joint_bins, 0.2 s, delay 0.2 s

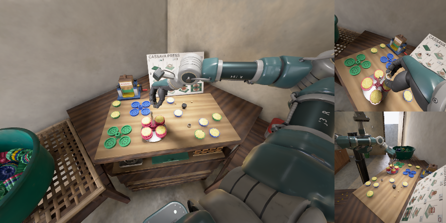R joints -40 109 46 125 -92 46 -125, 477 -172 215, -4 32 -95, 99 12 0, 15, tips 15 32 124, 24 62 125, 6 62 125, -10 43 56, -22 42 51. Torso joints 683. Base. Head -28 46. Camera 123 -43 555, 61 -32 -72, -47 -88 0

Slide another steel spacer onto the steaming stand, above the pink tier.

126 129 126 129 123 125 131 1 128 126 128 128 128 128 128 129 129 128 128 128 128 128 128 128 128 128 128 128 128
